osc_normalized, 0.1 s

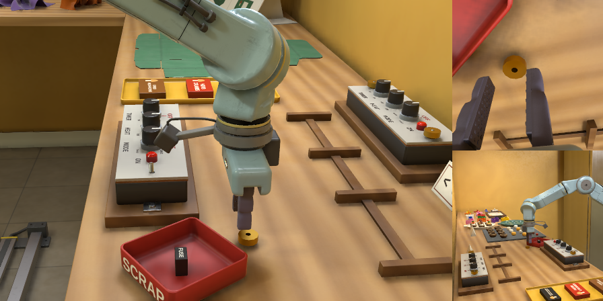R 671 -190 50, 0 0 -100, 0 100 0, 32. Camera 571 -777 398, 12 90 -42, 99 -12 3

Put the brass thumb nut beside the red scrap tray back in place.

[0.027, -0.003, -0.037, 0.000, 0.000, 0.000, 0.11]
